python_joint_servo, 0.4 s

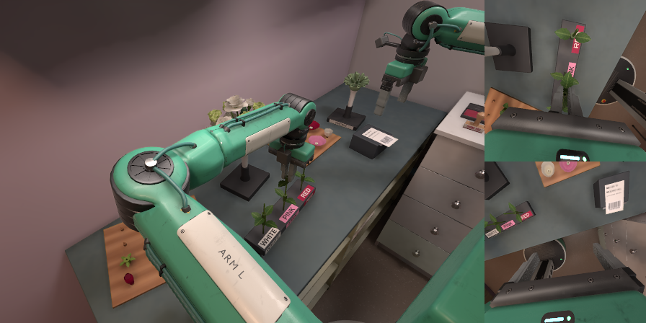R joints 147 65 -123 115 -62 99 -135, 450 -363 335, 0 0 -100, 0 -100 0, 110. L joints 104 11 -98 95 104 -84 6, 526 -56 181, 0 -1 -100, -97 -24 0, 10. Torso joints 509. Base. Camera 177 345 687, 62 -43 -65, -59 -80 -3
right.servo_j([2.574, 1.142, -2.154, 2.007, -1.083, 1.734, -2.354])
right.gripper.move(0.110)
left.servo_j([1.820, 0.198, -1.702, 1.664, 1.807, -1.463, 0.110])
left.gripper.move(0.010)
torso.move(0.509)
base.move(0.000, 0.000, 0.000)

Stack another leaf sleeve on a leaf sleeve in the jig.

right.servo_j([2.574, 1.143, -2.154, 2.007, -1.083, 1.735, -2.355])
left.servo_j([1.813, 0.196, -1.705, 1.667, 1.799, -1.456, 0.113])
left.gripper.move(0.007)
